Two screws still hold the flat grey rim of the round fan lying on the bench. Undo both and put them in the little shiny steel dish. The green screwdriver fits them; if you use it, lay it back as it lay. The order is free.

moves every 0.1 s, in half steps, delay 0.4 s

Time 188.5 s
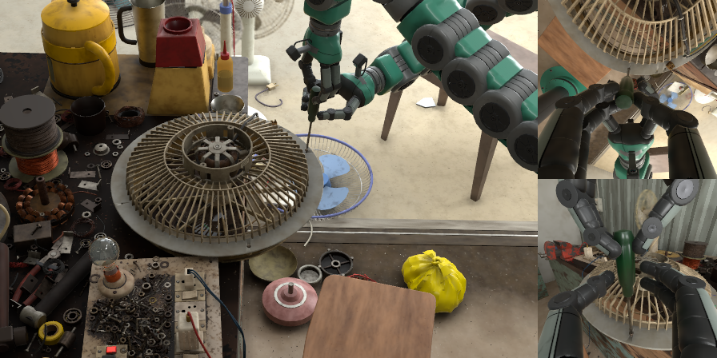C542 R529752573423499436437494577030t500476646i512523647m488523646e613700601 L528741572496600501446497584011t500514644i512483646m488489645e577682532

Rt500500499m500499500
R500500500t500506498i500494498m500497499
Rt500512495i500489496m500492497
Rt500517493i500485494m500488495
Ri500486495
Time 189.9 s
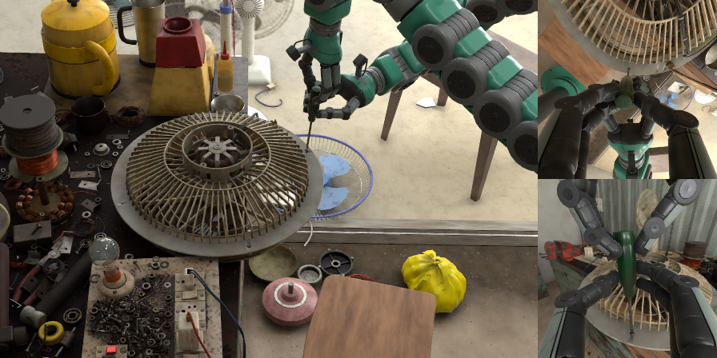C542 R529752573423499436436494577018t500483645i512517647m488518646e613700601 L529741572496600500446497584014t500515644i512482646m488487646e577682532

L500500500t500509501i500493500m500488501
Lt500507501i500496500m500489501
Lt500503501i500499500m500496501
L500498500500508500500i500501500
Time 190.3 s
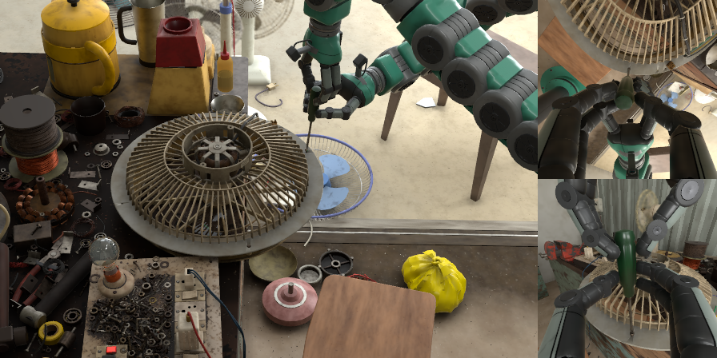C542 R529752573423499436436494577018t500483645i512517647m488518646e613700601 L528741572496600500446498584021t500519644i512479646m488483646e577682532

L498496498500528502500m500501500
L498494498500556502500
L500496498498586502500
L500502500496604503500
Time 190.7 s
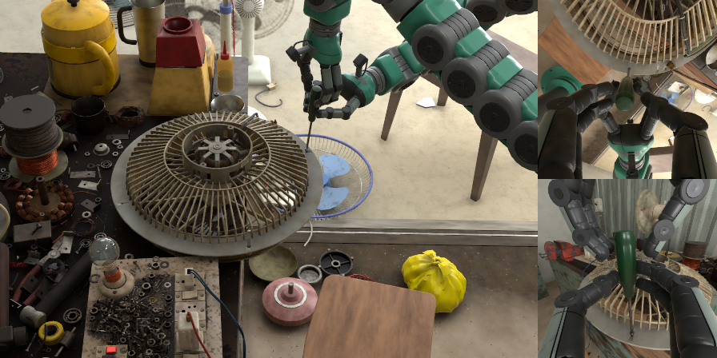C542 R529752573423499436436494577018t500483645i512517647m488518646e614700601 L528741572496600500447498585034t500526645i512475646m488474647e577682532

L502500500495610505500
L502500500495608505500e506482489
L502498498494606503500e506480491
L502498498494606503500e502490487
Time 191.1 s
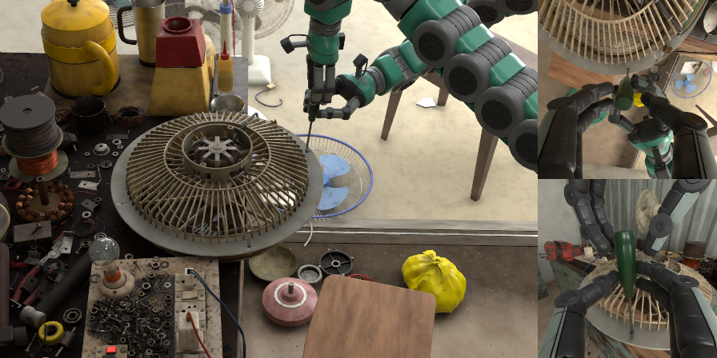C542 R529752573423499436437494577017t500483645i512517647m488518646e614700601 L528740572495600502509499600033t500526646i512475646m488475647e577679528

R500500500 L499500496494606503500
L500502500496606503500e499494486
L500502498496606503500
R500500500 L502498500495606505500e500494488
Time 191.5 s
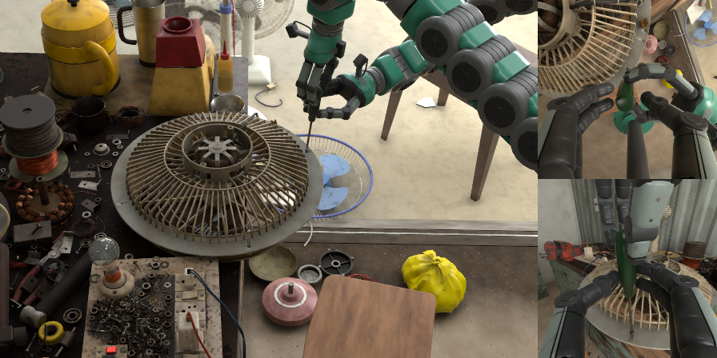C542 R529752573423499436436494577017t500483645i512517647m488518646e613700601 L528740572493600502569503572033t500526646i512475646m488475647e577677526

L500500498495606505500e496500489
L500500498494606503500e499494492
R500500500 L500502498494606503500e495502493
L500500500494606503500e495500497
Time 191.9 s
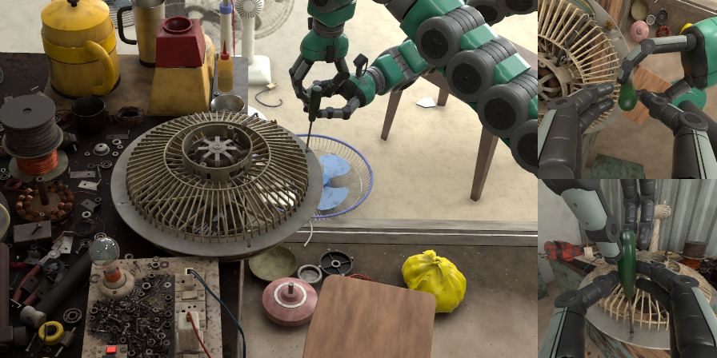C542 R529752573423499436436494577017t500483645i512517647m488518646e613700601 L529740571493600504600507505033t500526646i512475646m488475647e577677523

L498500498494606503500e493502497
L498500500494606503500e494504499
L498500498494606503500e494504501
L498500500495606505500e494506503
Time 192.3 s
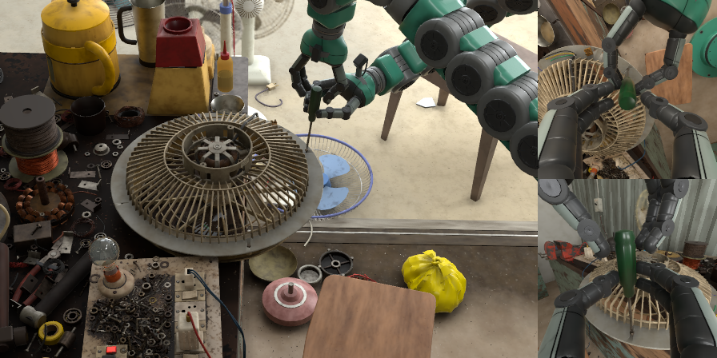C542 R529752573423499436436494577017t500483645i512517647m488518646e613700601 L528740571493600506576509435033t500526646i512475646m488475647e576676522

L498500500495606505500e497504505
L498500502494606503500e498504509
L498500502494606503500e498506513
L498500500495608505500e498510511
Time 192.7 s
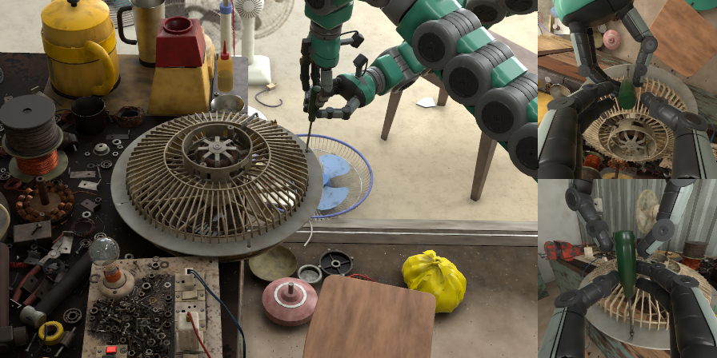C542 R529752573423499436437494577017t500483645i512517647m488518646e614700601 L528740571495600506511507401033t500526646i512475646m488475647e575677522

L498500500495610505500e501508514
L500498500495610505500e503508516
R500500500 L500498502495610505500e506510519
L498500502495612505500e503516516
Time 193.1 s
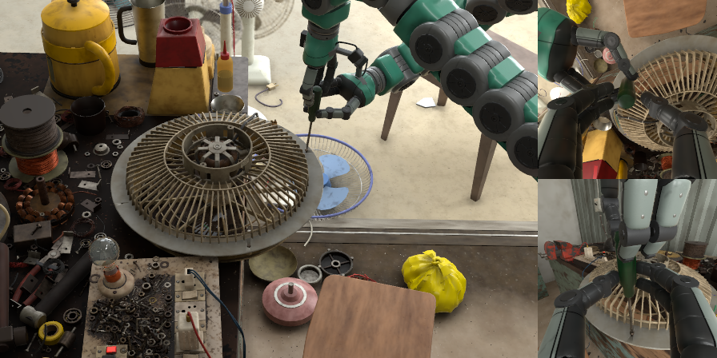C542 R529752573423499436437494577017t500483645i512517647m488518646e613700601 L528740571497600506439503421033t500526646i512475646m488475647e574678524

L501502504493614505500e505514517
L500504500493606505500e507508515
L502500502494586503500e509500515
L500500500496558503500e505500507
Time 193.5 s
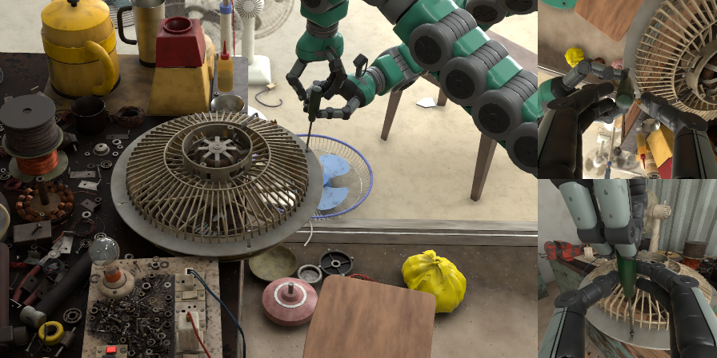C542 R529752573423499436437494577017t500483645i512517647m488518646e613700601 L528740572498600505401498488033t500526646i512475646m488475647e575680527

L500500500498528502500e503500504
hold
hold
hold
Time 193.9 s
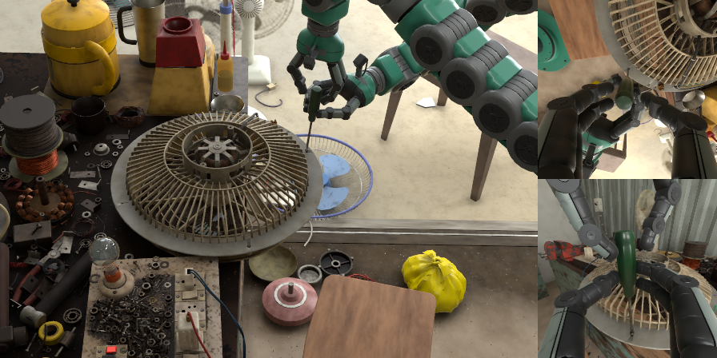C542 R529752573423499436437494577017t500483645i512517647m488518646e614700601 L528740572497600503412496547033t500526646i512475646m488475647e576681530

L502500500500500500500
Lt500497500i500502500m500503500
L502500498t500495500i500505500m500505500
Lt500495500m500505500
Lt500495500i500505500m500505500
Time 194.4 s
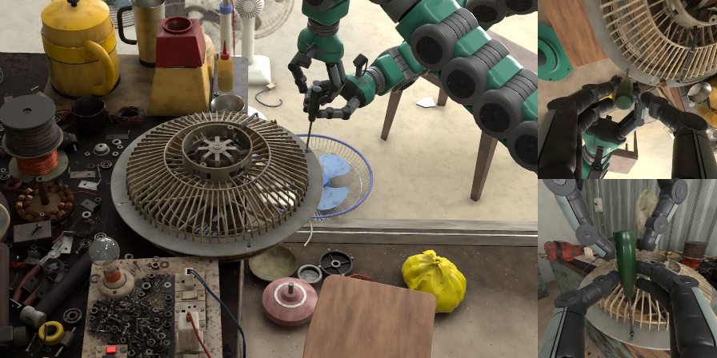C542 R529752573423499436437494577017t500483645i512517647m488518646e614700601 L528740572497600502414496551033t500526646i512475646m488475647e577681530

Lt500495500i500505500m500505500
Lt500495500i500505500m500505500
Lt500495500i500505500m500505500
Lt500500499i500501500m500505500
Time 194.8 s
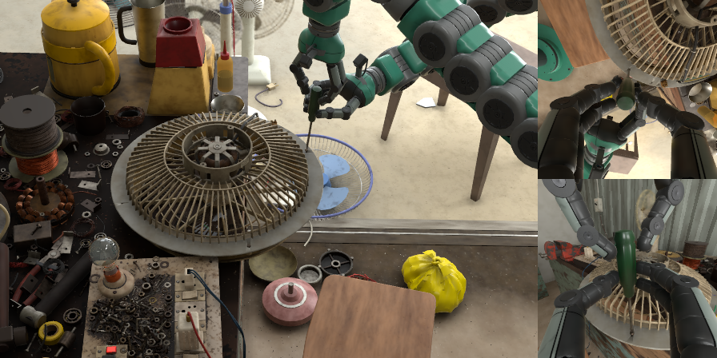C542 R529752573423499436436494577017t500483645i512517647m488518646e614700601 L528740571497600502414496551024t500521646i512480646m488479647e577679529

Lt500495498i500504499m500504499
Lt500484493i500512495m500512495
Lt500474487i500519491m500518491
Lt500472485i500521491m500521490
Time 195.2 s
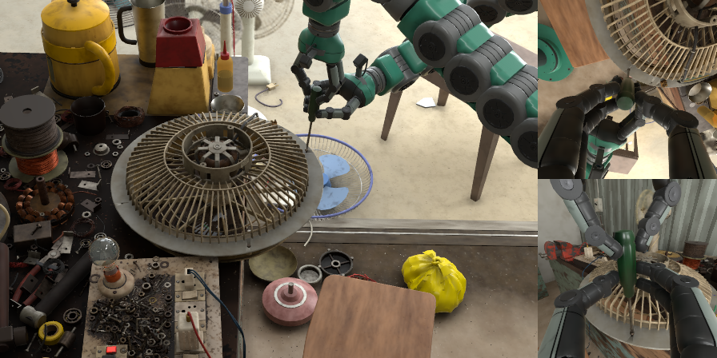C542 R529752573423499436437494577017t500483645i512517647m488518646e614700601 L528740572497600502414496551016t500517645i512484647m488485647e577679529

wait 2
Rt500508498i500493498m500495499
Rt500501500i500499500m500499500
Rt500499500i500501500m500501500
Rt500499500i500502500m500502500
Rt500498500i500502500m500502500
Rt500498500i500503500m500503500
Rt500496500i500503500
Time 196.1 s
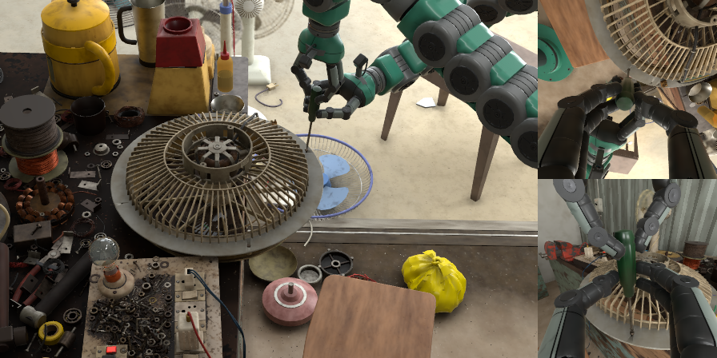C542 R529752573423499436436494577021t500481646i512518647m488519646e614700601 L528740572497600502414496551012t500514645i512486646m488486646e577679529

Ri500503500m500501500
Ri500503500m500501500
hold
Rt500499500
hold
Rm500501501
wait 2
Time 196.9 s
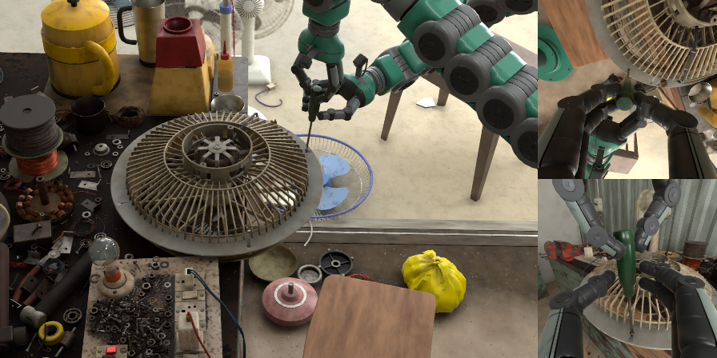C542 R529752573423499436436494577031t500476646i512524647m488524647e614700601 L528740572497600502414496551012t500514645i512486646m488486646e577679529

L500500500
L500502500500496500500
L498502500502478498500
L498502500504454497500
L498502500504426497500
L500502498503404495500
L498502498505390495500e505500503
R500498500 L497502496505386495500
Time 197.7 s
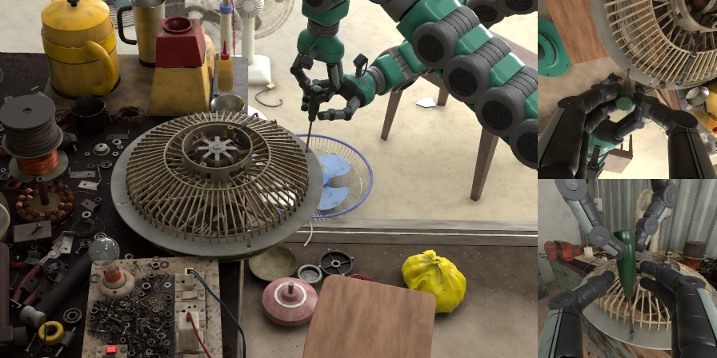C542 R529752573423499436437494577031t500476646i512524647m488524647e614700601 L528740572497600503407496537012t500514645i512486646m488486646e577680530

L500502498505382495500
L502502498503380495500e519508513
L504502499503382495500e519514517
L502502498504382497500e519514515
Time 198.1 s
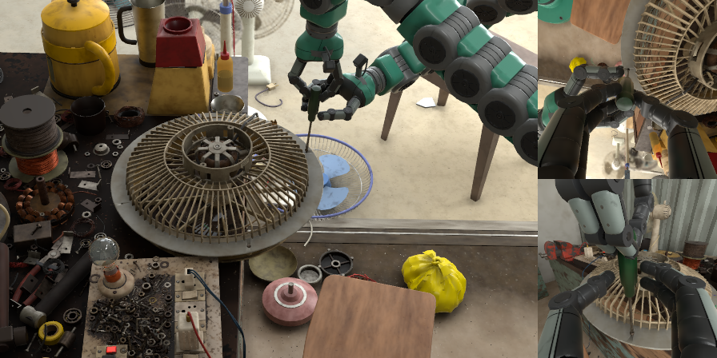C542 R529752573423499436436494577031t500476646i512524647m488524647e614700601 L527740571498600505406500465012t500514645i512486646m488486646e578681530

L502502498506382497500e516510511
L504502499505380495500e516508509
L504502499505380495500e514508510
L504502501503382495500t500474487i500520491m500522490e512506510
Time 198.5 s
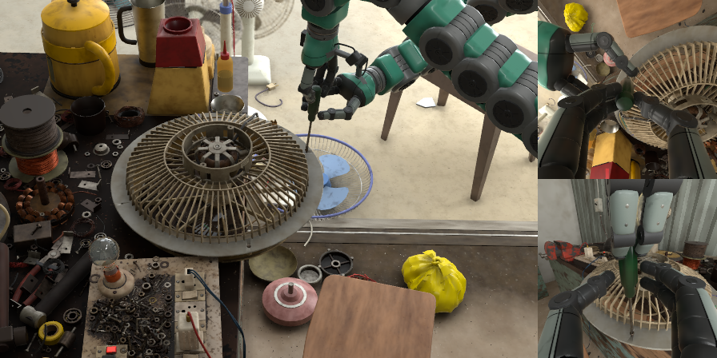C542 R529751573423499436436494577031t500476646i512524647m488524647e614700601 L528740571497600506463505407011t500514645i512486646m488486646e581683533

R498498500 L502502502503382495500e510504508
L502502502505380495500e508504509
L502502502505380495500e505504507
L502502502505382495500e503502507
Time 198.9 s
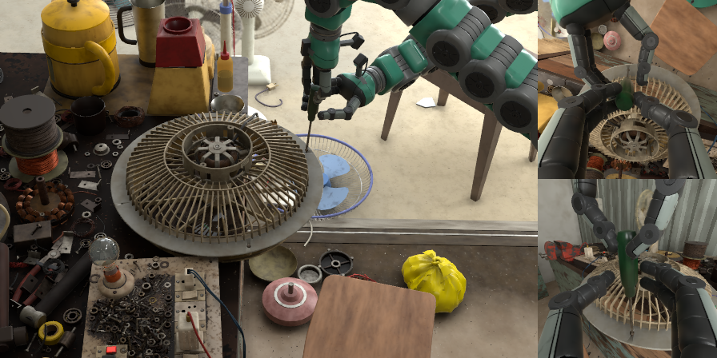C542 R529751573423499436436494577031t500476646i512524647m488524647e614700601 L528740571495600507545508411011t500514645i512486646m488486646e584684534

R500500500 L502502502505382495500e501500504
L503502504505382495500e499498504
L501502504505382495500e494496501
L498502502505380495500e489496498
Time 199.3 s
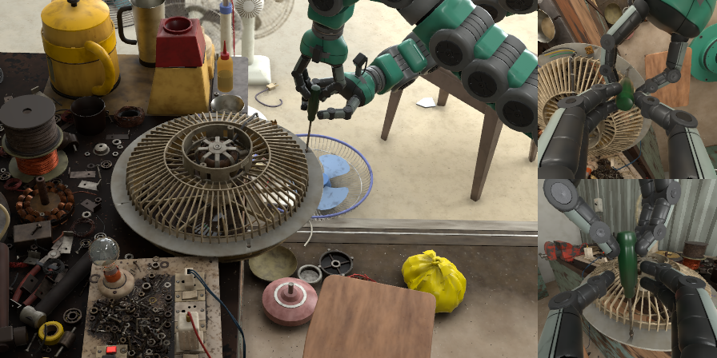C542 R529751573423499436436494577031t500476646i512524647m488524647e614699601 L529740571493600505596508475011t500514645i512486646m488486646e585684536

L498502500505386495500e489488494
L498502500505392495500e487472484
L498500500507394495500e484472481
R500498502 L496500499507394495500e480486481
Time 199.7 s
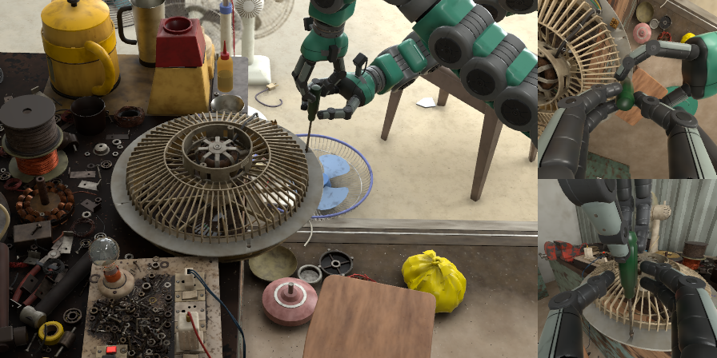C542 R529751573423499436437494577031t500476646i512524647m488524647e614699601 L529740572493600503583504555011t500514645i512486646m488486646e584684536

L498502500505392495500e482504489
L498502500505392495500e482514493
L496502501506398497500e480512490
L496502499506416497500e481504483
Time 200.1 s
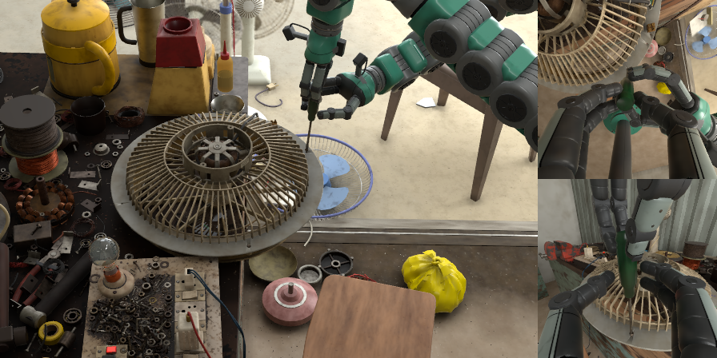C542 R529751573423499436436494577031t500476646i512524647m488524647e614699601 L528740572494600502522500597012t500514645i512486646m488486646e581680534

L500504498504436497500e492500491
R500500500 L502504498504464497500e502498500
Le502498502
hold
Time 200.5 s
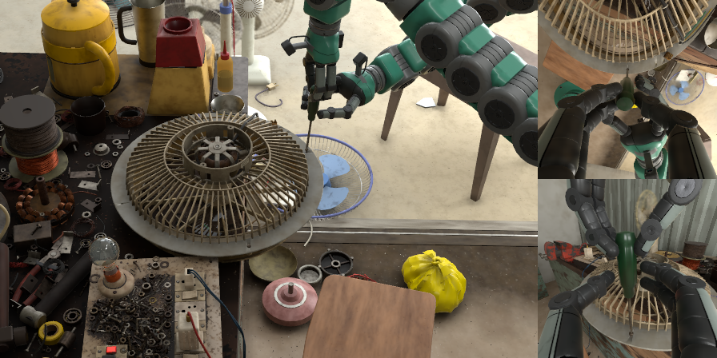C542 R529751573423499436437494577031t500476646i512524647m488524647e614699601 L528740572495600501454497589011t500514645i512486646m488486646e578682532

L500502500
hold
hold
L500500500e493502495
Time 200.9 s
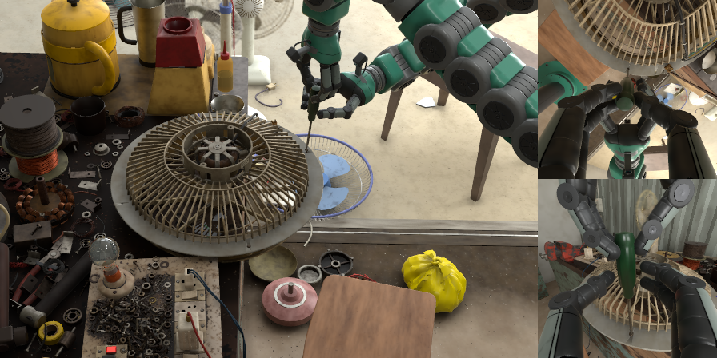C542 R529751573423499436436494577031t500476646i512524647m488524647e614699601 L528740572496600502441496581011t500514645i512486646m488486646e578682532

Le490502490
hold
L500498500e497496493
hold
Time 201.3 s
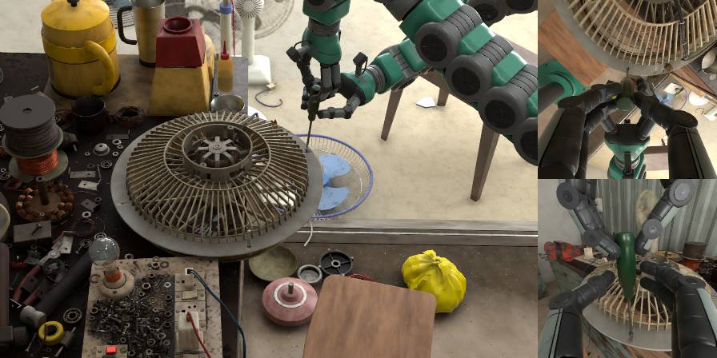C542 R529751573423499436437494577031t500476646i512524647m488524647e614699601 L528740572496600502441496581011t500514645i512486646m488486646e578681531

hold
Rt500503500i500496500m500496500
Rt500506500i500494500m500494500
Rm500494500 L500500500
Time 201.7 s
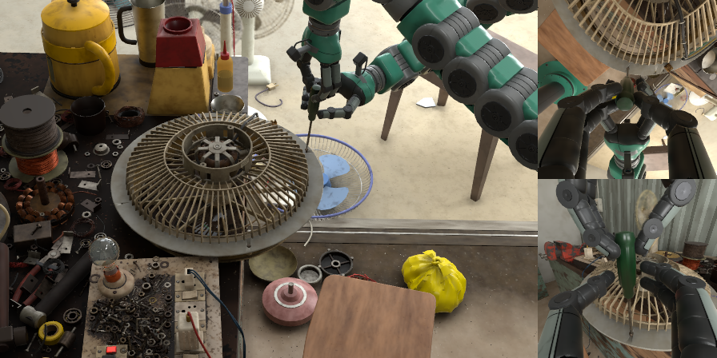C542 R529751573423499436436494577031t500476646i512524647m488524647e614699601 L528740572496600502441496581011t500514645i512486646m488486646e577681530

Rt500506500i500494500m500494500
Rt500501500i500494500m500497500
Rt500503499i500497499m500496499
Rt500510496i500493497m500492497
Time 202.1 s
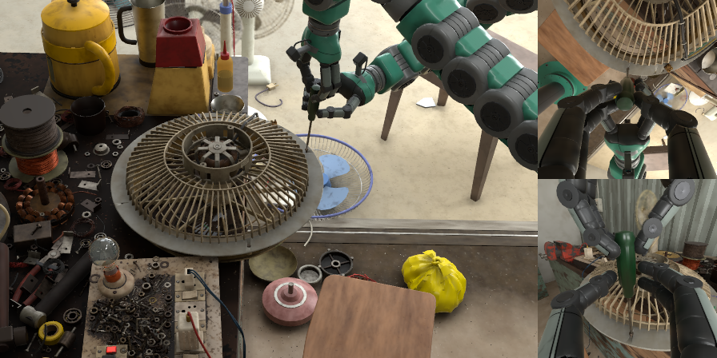C542 R529751573423499436436494577021t500480646i512519647m488519647e614699601 L528740572496600502441496581011t500514645i512486646m488486646e577681530

Rt500516493i500489495m500488495
Rt500517493i500487495m500486495
Rt500517493m500486495
hold
hold
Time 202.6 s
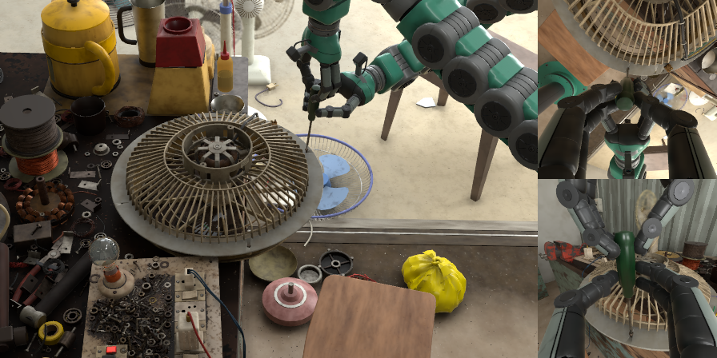C542 R529751573423499436437494577018t500482645i512517647m488517647e614699601 L528740572496600502441496581011t500514645i512486646m488486646e577681530

Lt500487494i500510496m500512495
Lt500501500i500501500m500501500
Li500499500m500499500
Lt500501500i500499500m500498500
Lt500501500i500498500m500498500
Lt500502500i500498500m500498500
Lt500509500i500491500m500492500
Lt500508500i500490500m500491499
Li500494500m500494500
Lm500498500
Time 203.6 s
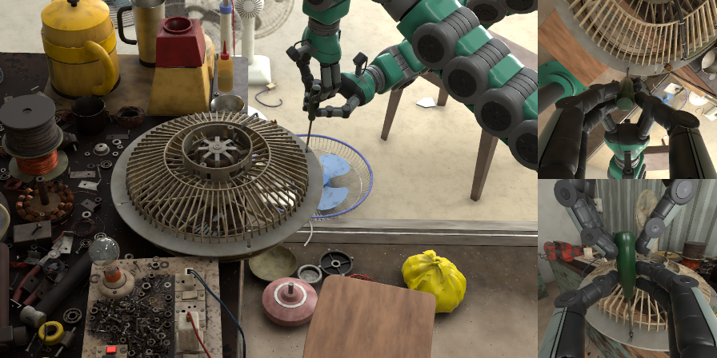C542 R529751573423499436437494577018t500482645i512517647m488517647e614699601 L528740572496600502441496581017t500517645i512483646m488483647e577681530

L502500500498512500500i500501500
L502500502496532503500e510498510
L502500502496562503500e511486504
L505500503494592503500
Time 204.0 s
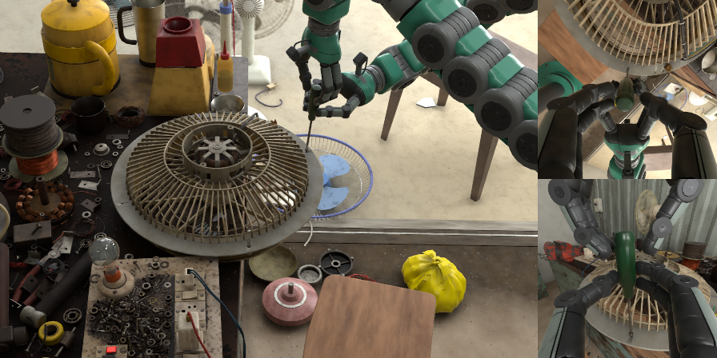C542 R529751573423499436437494577018t500482645i512517647m488517647e614699601 L528740572496600502441496581033t500525645i512475646m488475646e577681530

L502500498495610505500
L502500502495618505500
R500500500 L501496496495618505500
L502500498494618503500e490502478
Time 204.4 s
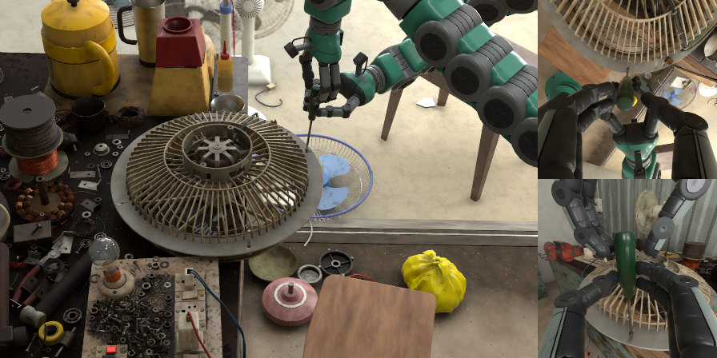C542 R529751573423499436437494577018t500482645i512517647m488517647e614699601 L528740572495600501469497595033t500526645i512476646m488475647e578679531

L501498496494618503500e485514476
L500502498494618503500e479528477
L500500498494618503500e480536479
L499500496494618503500e483532483
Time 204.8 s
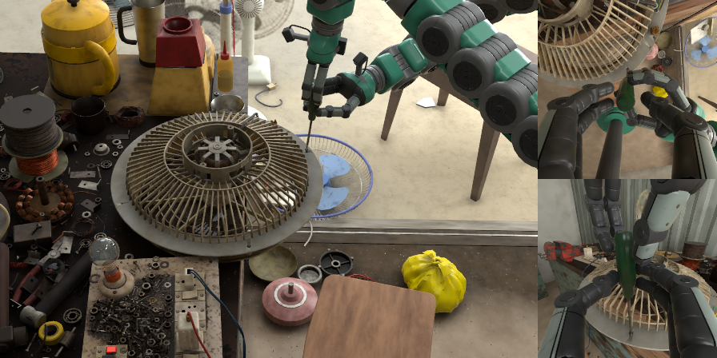C542 R529751573423499436437494577018t500482645i512517647m488517647e614699601 L529740572493600502549502587033t500526645i512476646m488475647e578677527

L497502496494616503500e487520486
L498500498494616503500e492508491
L498500498494618503500e493504493
L498500498494618503500e493502495
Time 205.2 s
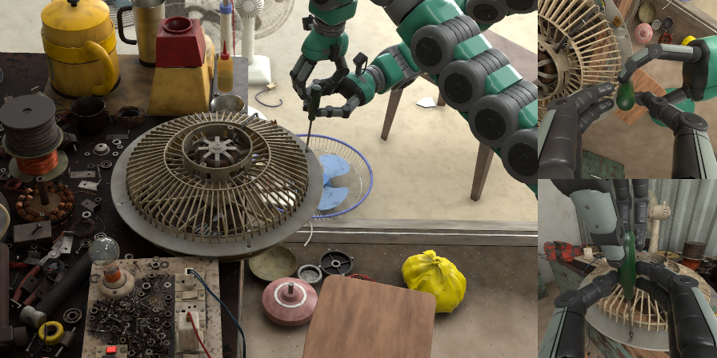C542 R529751573423499437437494577018t500482645i512517647m488517647e614699601 L529740572492600503597507521033t500526645i512476646m488475647e574683523

L498500498494618503500e496500499
L498500500493618503500e498498502
L498500500493618505500e499496504
L498500502495618505500e501494506
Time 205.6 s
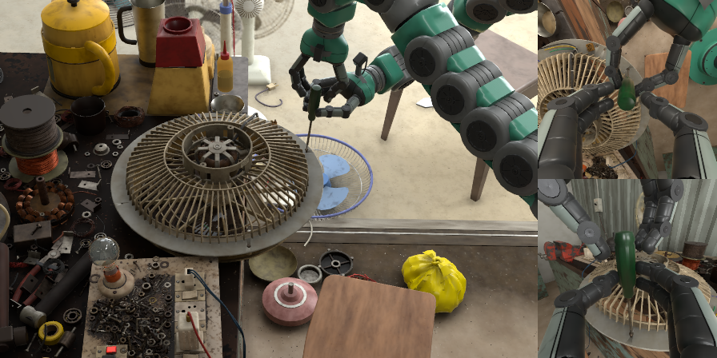C542 R529751573423499436437494577018t500482645i512517647m488517647e614699601 L528740571493600506581509442033t500526645i512476646m488475647e573684521

L498500500494614503500e501492508
L498500500494608503500e511478514
L500500502495604505500e518470519
L498498502495606505500e516480521
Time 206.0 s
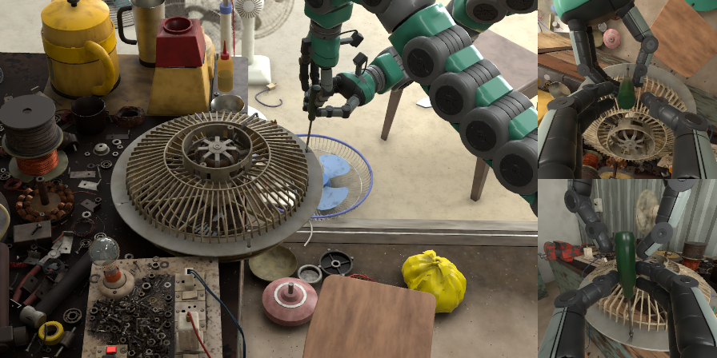C542 R529751573423499436437494577018t500482645i512517647m488517647e614699601 L528740571495600506510506401033t500526645i512476646m488475647e572683522

L498500502493606505500e508502521
L501498504495608505500e508508521
L500500502495608505500e506512519
L503504504493608505500e508508519
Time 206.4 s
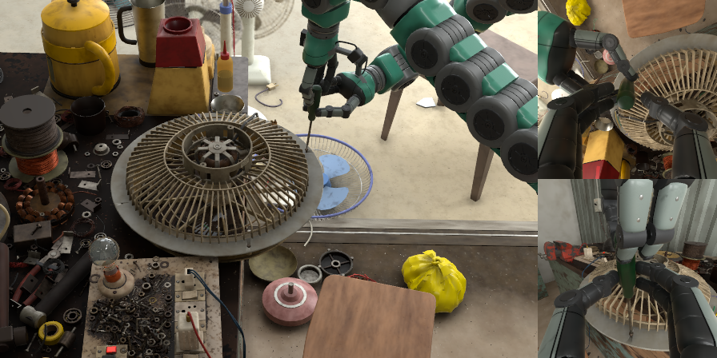C542 R529751573423499436437494577018t500482645i512517647m488517647e614699601 L528740571497600506438503421033t500526645i512476646m488475647e574679525

L502504500493606505500e503504507
L504502501494594503500e502500502
L502500500496574503500
L502500500498548502500e500500500
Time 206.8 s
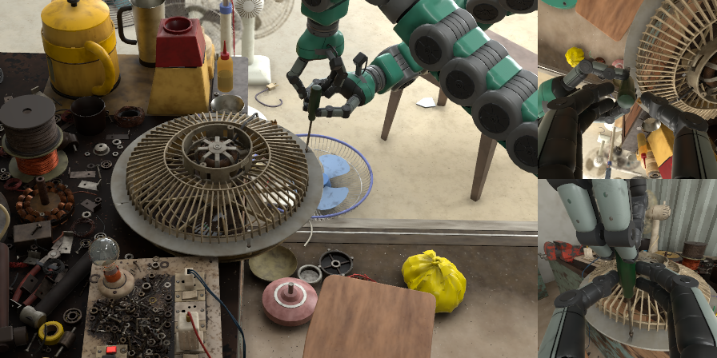C542 R529751573423499436437494577018t500482645i512517647m488517647e614699601 L528740572498600504401498487033t500526645i512476646m488475647e576681529

hold
L500500500500504500500
L500502500
hold
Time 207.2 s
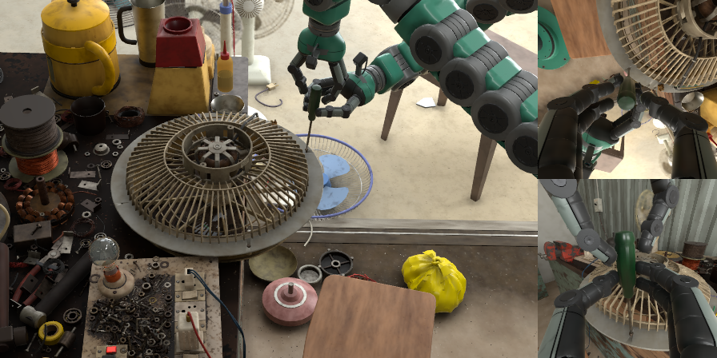C542 R529751573423499436437494577018t500482645i512517647m488517647e614699601 L528740572497600502411496546033t500526645i512476646m488475647e576681529

L498498502e503502507
L495498505500500502500e509506517
Lt500495500i500504500m500505500e512506518
hold
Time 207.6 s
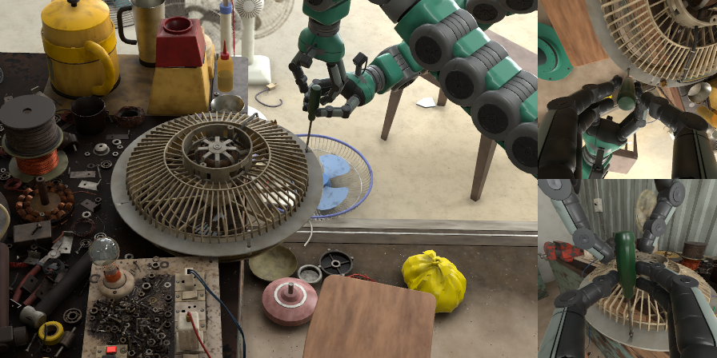C542 R529751573423499436437494577018t500482645i512517647m488517647e614699601 L528740572497600502414496550033t500526645i512476646m488475647e576681529

Lt500495500i500504500m500505500
Lt500495500i500504500m500505500
Lt500495500i500504500m500505500
Lt500495500i500504500m500505500
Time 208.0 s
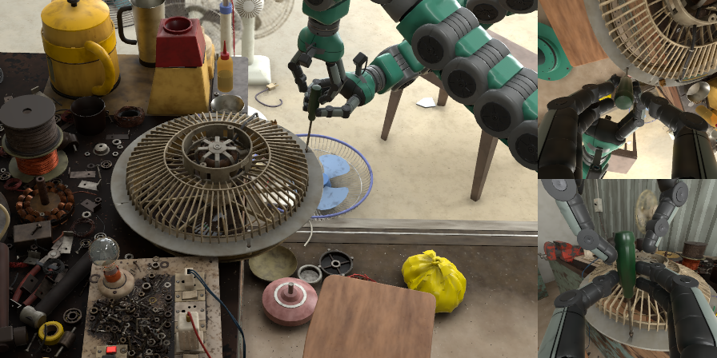C542 R529751573423499436437494577018t500482645i512517647m488517647e614699601 L528740573496600503414495550029t500523645i512477646m488477647e577682531

Lt500495500i500499500m500505500
Lt500501500m500505500
Lt500494497i500506498m500505498
Lt500485493i500515495m500511495
